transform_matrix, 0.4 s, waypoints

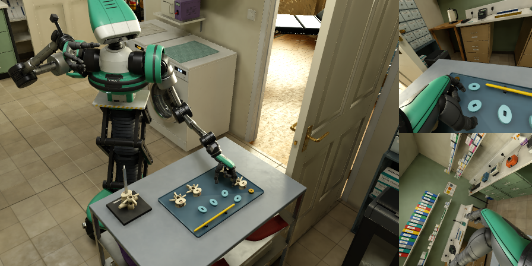R 512 45 701, 27 96 10, 94 -24 -24, 96, tips 15 -12 123, 21 106 124, 4 106 125, -13 107 122, -28 104 102. L 435 591 67, 40 -3 -91, -7 -100 1, 43, tips 16 -7 124, 15 -86 125, 6 -44 74, -10 -40 66, -21 -39 60. Base. Camera 1694 485 1190, -83 -2 -56, -5 100 5
right matrix: 0.208 0.940 0.272 0.512 -0.158 -0.242 0.957 0.045 0.965 -0.242 0.098 0.701; gripper: 0.096; thumb: 0.015 -0.012 0.123; index: 0.021 0.106 0.124; middle: 0.004 0.106 0.125; ring: -0.013 0.107 0.122; little: -0.028 0.104 0.102
left matrix: 0.912 -0.069 0.404 0.435 -0.060 -0.998 -0.033 0.591 0.405 0.006 -0.914 0.067; gripper: 0.043; thumb: 0.016 -0.007 0.124; index: 0.015 -0.086 0.125; middle: 0.006 -0.044 0.074; ring: -0.010 -0.040 0.066; little: -0.021 -0.039 0.060
base: 0.000 0.000 0.000

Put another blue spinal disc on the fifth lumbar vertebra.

left matrix: 0.913 -0.060 0.404 0.439 -0.053 -0.998 -0.030 0.592 0.405 0.006 -0.914 0.061; gripper: 0.039; thumb: 0.015 -0.011 0.124; index: 0.015 -0.080 0.125; ring: -0.010 -0.041 0.066
